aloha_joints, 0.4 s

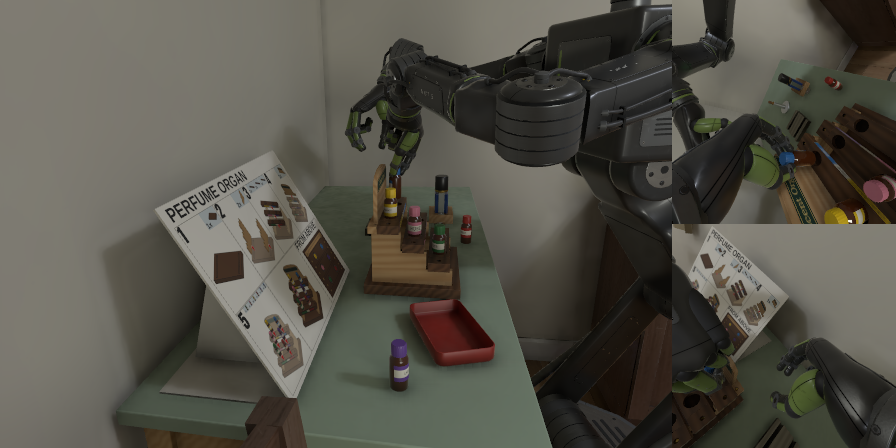R joints 70 59 -59 122 66 -75 54, 465 -178 1032, -3 20 -98, 99 17 0, 32, tips 15 23 124, 24 70 126, 6 70 126, -10 40 66, -21 39 60. L joints 77 23 -75 101 93 -61 -53, 427 -68 995, 32 -19 -93, 48 88 -1, 14, tips 15 -30 124, 24 -59 125, 6 -59 125, -10 -42 57, -22 -42 52. Torso joints 430. Base. Camera 594 846 1185, -4 -95 -31, -100 5 -4
[1.342, 0.408, -1.308, 1.767, 1.629, -1.064, -0.919, 0.14, 0.015, -0.030, 0.124, 0.024, -0.059, 0.125, 0.006, -0.059, 0.125, -0.010, -0.042, 0.057, -0.022, -0.042, 0.052, 1.220, 1.030, -1.032, 2.133, 1.156, -1.302, 0.943, 0.33, 0.015, 0.023, 0.124, 0.024, 0.070, 0.126, 0.006, 0.070, 0.126, -0.010, 0.040, 0.066, -0.021, 0.039, 0.060, 0.430, 0.000, 0.000, 0.000]

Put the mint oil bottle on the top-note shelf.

[1.339, 0.403, -1.315, 1.766, 1.619, -1.063, -0.916, 0.00, 0.016, -0.036, 0.123, 0.023, -0.054, 0.124, 0.006, -0.057, 0.124, -0.011, -0.042, 0.057, -0.022, -0.042, 0.052, 1.220, 1.029, -1.032, 2.133, 1.155, -1.302, 0.943, 0.33, 0.015, 0.023, 0.124, 0.024, 0.070, 0.126, 0.006, 0.070, 0.126, -0.010, 0.040, 0.065, -0.021, 0.039, 0.059, 0.430, 0.000, 0.000, 0.000]
